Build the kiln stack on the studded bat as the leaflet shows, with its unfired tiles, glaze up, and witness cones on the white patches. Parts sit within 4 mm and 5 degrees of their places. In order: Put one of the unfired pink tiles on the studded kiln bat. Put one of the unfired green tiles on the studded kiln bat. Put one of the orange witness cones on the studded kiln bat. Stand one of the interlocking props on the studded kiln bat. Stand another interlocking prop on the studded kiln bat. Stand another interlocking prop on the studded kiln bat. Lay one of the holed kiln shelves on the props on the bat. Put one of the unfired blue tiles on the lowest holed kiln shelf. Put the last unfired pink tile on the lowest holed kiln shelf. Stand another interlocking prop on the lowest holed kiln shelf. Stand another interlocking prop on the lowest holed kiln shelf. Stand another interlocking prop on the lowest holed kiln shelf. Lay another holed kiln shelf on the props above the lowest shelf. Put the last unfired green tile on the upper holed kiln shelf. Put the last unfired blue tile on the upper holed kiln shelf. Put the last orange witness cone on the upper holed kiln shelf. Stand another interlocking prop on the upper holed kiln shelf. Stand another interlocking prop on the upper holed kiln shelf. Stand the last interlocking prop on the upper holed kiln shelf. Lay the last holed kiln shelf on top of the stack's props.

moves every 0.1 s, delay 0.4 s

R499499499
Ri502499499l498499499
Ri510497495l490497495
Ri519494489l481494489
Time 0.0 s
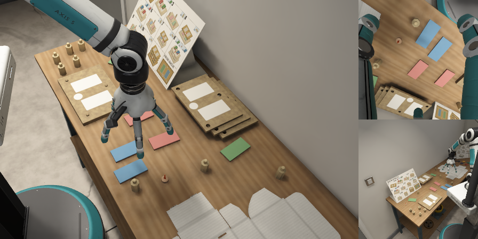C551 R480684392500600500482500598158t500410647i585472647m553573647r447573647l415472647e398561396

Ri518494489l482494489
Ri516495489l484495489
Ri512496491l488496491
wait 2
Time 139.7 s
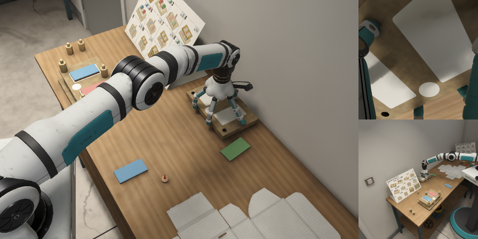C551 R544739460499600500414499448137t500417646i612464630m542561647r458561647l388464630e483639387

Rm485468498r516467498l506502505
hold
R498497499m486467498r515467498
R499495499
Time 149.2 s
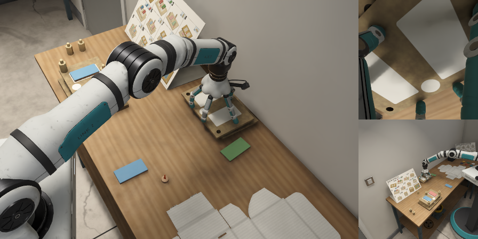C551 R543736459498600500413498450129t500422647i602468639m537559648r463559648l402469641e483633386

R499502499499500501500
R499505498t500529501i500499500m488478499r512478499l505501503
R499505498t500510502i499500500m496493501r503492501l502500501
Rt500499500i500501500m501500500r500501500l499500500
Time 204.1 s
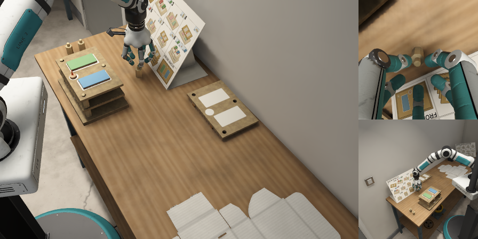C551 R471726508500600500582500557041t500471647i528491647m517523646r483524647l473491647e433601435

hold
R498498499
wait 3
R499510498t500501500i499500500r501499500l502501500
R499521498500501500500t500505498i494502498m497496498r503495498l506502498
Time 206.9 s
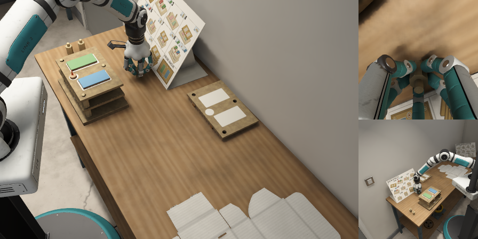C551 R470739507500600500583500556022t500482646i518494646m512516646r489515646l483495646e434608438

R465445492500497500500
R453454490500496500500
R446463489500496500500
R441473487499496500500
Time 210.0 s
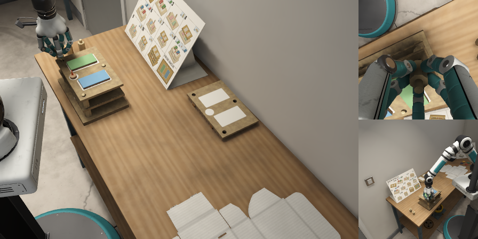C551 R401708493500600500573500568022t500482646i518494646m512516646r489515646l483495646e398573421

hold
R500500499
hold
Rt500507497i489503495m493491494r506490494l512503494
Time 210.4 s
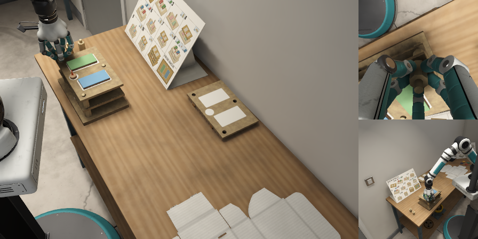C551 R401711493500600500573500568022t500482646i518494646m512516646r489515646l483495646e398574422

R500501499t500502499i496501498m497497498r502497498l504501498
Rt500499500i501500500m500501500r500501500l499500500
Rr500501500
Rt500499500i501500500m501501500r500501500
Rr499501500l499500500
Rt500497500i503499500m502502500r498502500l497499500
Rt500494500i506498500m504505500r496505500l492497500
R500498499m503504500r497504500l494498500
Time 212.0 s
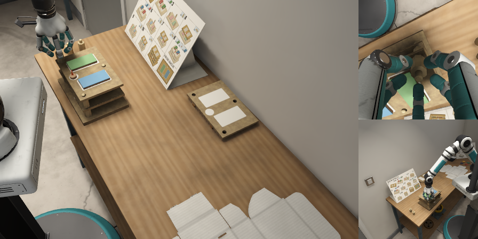C551 R401702494500600500573500568039t500472646i526492646m516522647r484522646l474491647e398570416

R506523553501486500500
R506526553501485500500
R506528551501485500500
R506530550501485500500
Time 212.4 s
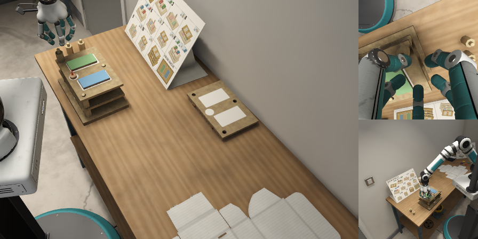C551 R402700507500600499565501576042t500471647i527491646m517523647r483523646l473491647e399579427

R505531545501487500500
R504530539501489500500
R502526528501492500500
R501521516501495500500
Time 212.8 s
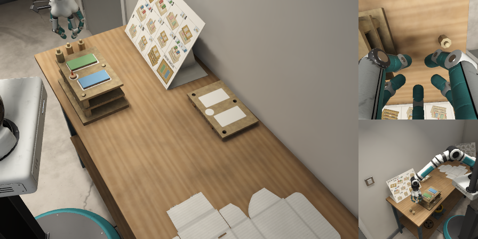C551 R405711530500600499547501588042t500471647i527491646m517523647r483523646l473491647e400601444

R500512506
R500504501
hold
hold
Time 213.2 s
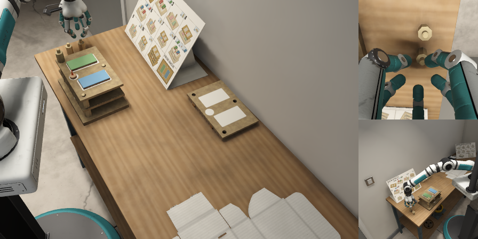C551 R406724545500600499534501594042t500471647i527491646m517523647r483523646l473491647e401622452

R500510498t500503500i498501500m499498500r501498500l502501500
R500522497501500500500t500503499i496501498m497496498r502497498l505502498
R499526497t500501500i499500500m499499500r500499500l501500500
R499522498t500501499i498501499m499498499r501498499l503501499
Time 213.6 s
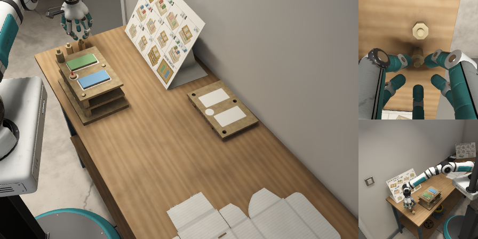C551 R406726546500600499533501594042t500471647i527491646m517523647r483523646l473491647e401624452

R499518498t500505499i494502498m496495498r504495498l506502498
R500513497t500502501i499500501m499499501r501499501l502501501
R500506498t500504501i497501501m498497501r502498501l503501501
Rt500506501i496501502m497496502r503497502l505501502
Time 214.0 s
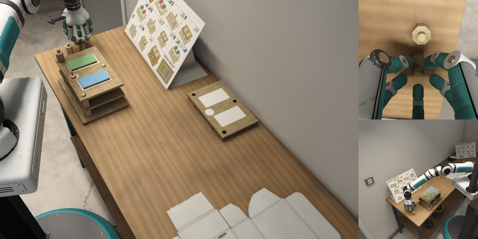C551 R406735546500600500533500594037t500473646i525492646m515521646r484521646l476492646e401629453

Rt500509500i491503500m495492500r505493500l509503500
Rt500505500i493502500m497496500r506492500l505502500
Rt500502499i498501499r501499499
Rt500506497i493502496m495493495r504495496l509502495
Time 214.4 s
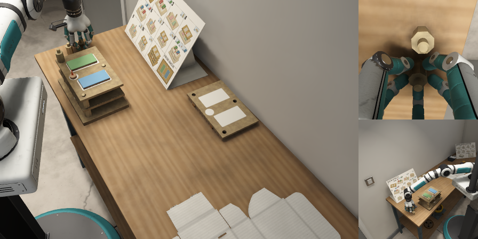C551 R406740546500600500533500594030t500477647i522493646m513519646r486519646l479493647e401632453

Rt500510494i487504492m491488491r507490492l514504491
Rt500512493i484505490m489485489r509487491l517505489
Ri485505491m490486490l517505490
Rm490486491
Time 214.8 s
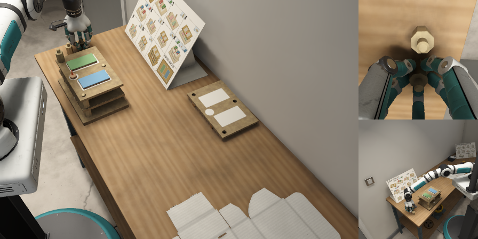C551 R406739546500600500533500594024t500480648i519494648m512516648r489516648l482494648e401632453

hold
hold
hold
R500488498
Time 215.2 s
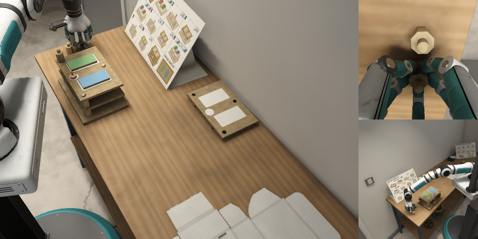C551 R406740546500600500533500594021t500482646i518494646m511516647r489515646l483494647e401632453

R500475497500499500500
R501458493
R503446486500498500500
R505441477
R507445467500498500500
R510453456500497500500
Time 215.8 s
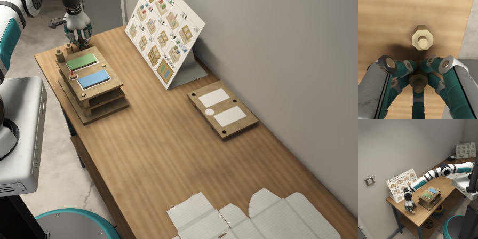C551 R406733545500600500532500595021t500482646i518494646m511516647r489515646l483494647e401623452

R513461447499497500500
R514470441499497500500
R515478437499497500500
R515485435499497500500
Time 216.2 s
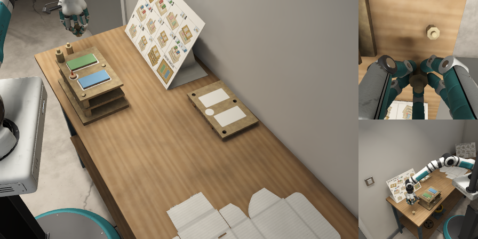C551 R408710535500600501530499595021t500482646i518494646m511516647r489515646l483494647e402596441

R516489434499498500500
R516491434499498500500
R516492433499497500500
R515493433499497500500
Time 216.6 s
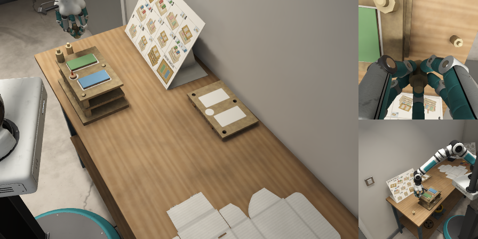C551 R415699510500600501525499597021t500482646i518494646m511515647r489515646l483494647e404576423

R515495434499497500500
R515498436
R515501439499498500500
R511506452
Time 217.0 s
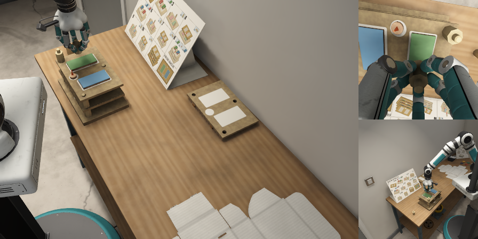C551 R421695482500600501522499598021t500482646i518494646m511515647r489515646l483494647e405563404

R507510469499499499500
R503508486
hold
hold
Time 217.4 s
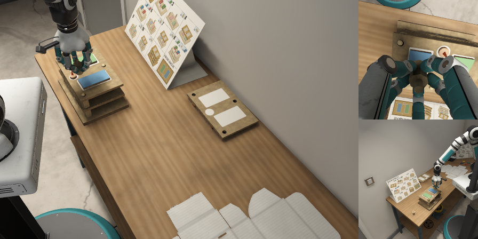C551 R428695456499600501518499598021t500482646i518494646m511515647r489515646l483494647e405558389

hold
R500510498
R500521498500501500500
R499524498
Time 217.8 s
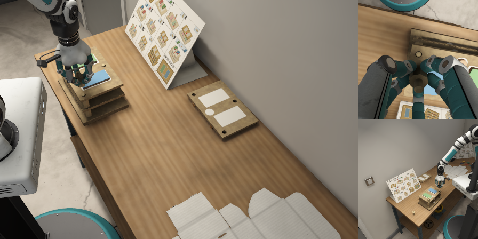C551 R429698451500600500518500598021t500482646i518494646m511516647r489515646l483494647e405558388

R499520499500501501500
R499514498
R500508498500500500500
R499505498
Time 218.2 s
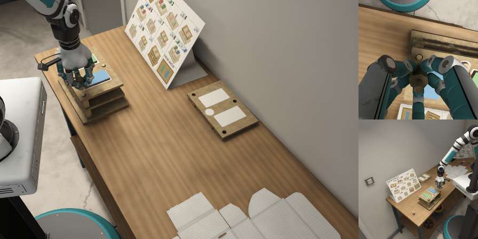C551 R429704450500600500519500598021t500482646i518494646m511516647r489515646l483494647e407560394

R499505499
Rl517504491
hold
hold
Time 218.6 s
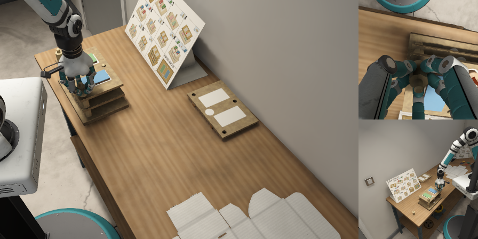C551 R429709450499600500519500598021t500482646i518494646m511515647r489515646l483494647e409561398

R500500498t500508496i489503494m493489494r506491495l513503494
Rt500503499i496501498m498496498r502497498l504501498
R500501499t500499500i501500500m500501500r500501500l499500500
hold
Rt500499500m500501500r499500500l499500500
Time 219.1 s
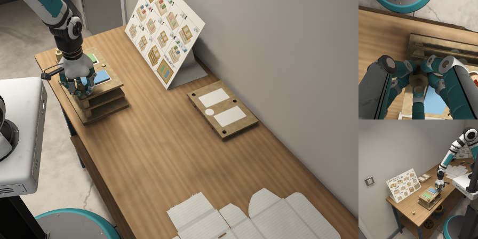C551 R429710450500600500519500598022t500481647i519494646m511516647r489515646l483494647e409562399

Ri501500500r499500500
Rt500497500i503499500m502502500r498502500l497499500
R499497499t500493499i507498499m505505499r496506499l492497499
R499488498i506498500m504505499r496505500l493498499
R500476499t500499500i500500501m501500500r500501500l499500500
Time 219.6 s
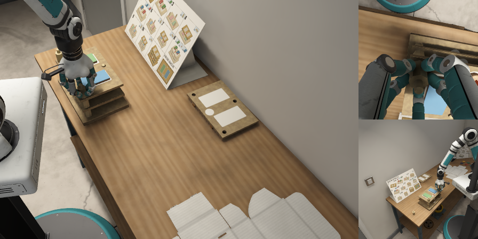C551 R429711450500600500519500598026t500480647i520494647m512518647r488517647l481494647e409562399

R499465501500499500500t500499500i501500500m501501500r499501500l499500500
R497459507500496500500t500497500i502499500m501502500r499502500l498499500
R492464521500493500500
R486473537500490500500
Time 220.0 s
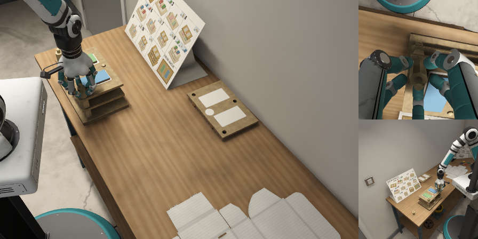C551 R428706450500600500519500598037t500474646i525492647m516521646r484521646l475492646e408560395

R481486550500486500500m501501500
R479495556500483500500
R478502558500482500500
R478505557501481500500
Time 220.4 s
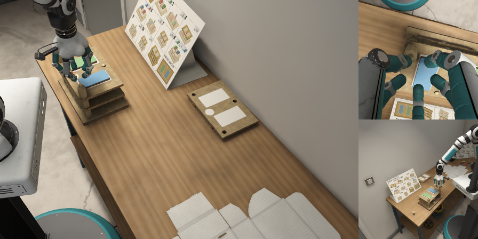C551 R425691459500600500510500600041t500471646i527491647m516523646r484523646l473491646e404558389

R478508557501480501500
R478510557501479501500
R478512557501479500500
R478513557501479500500
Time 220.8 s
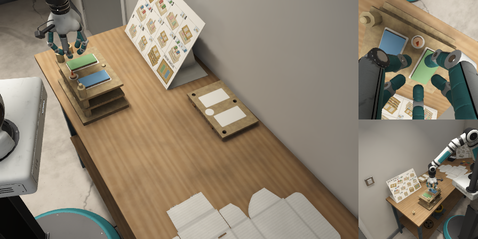C551 R416691484500600499483501599042t500471646i527491647m517523646r483523646l473491647e403564406

R479516556501480500500
R480520554501480500500
R480527551501481500500
R482534547501482501500
